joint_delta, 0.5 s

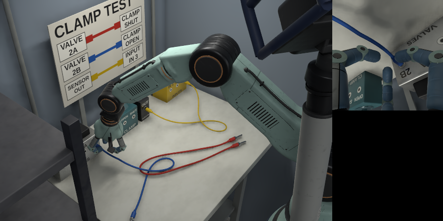R joints -19 41 82 -11 36 1, 602 201 67, 27 3 -96, 87 42 25, 27, tips 0 -22 132, 18 11 133, -19 11 133. Torso joints 274. Base. Camera -191 727 954, 55 -57 -62, -72 -70 0

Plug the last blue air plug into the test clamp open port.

R473441582503519222501i500500500m500499500
